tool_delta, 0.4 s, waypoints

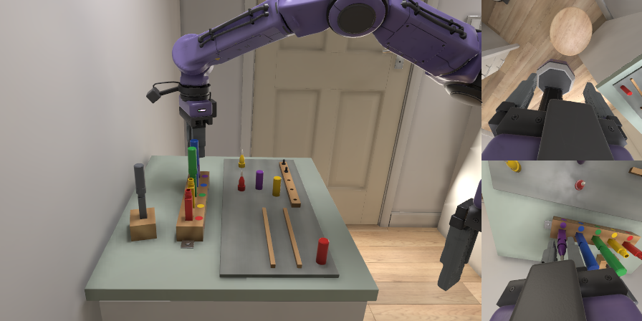R -94 320 786, 0 100 0, 40 0 -92, 24. L 257 256 259, 0 100 0, -58 0 82, 94. Camera 421, 1 40 92, 100 -3 0

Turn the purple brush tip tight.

R501500500500500383500 L500500500
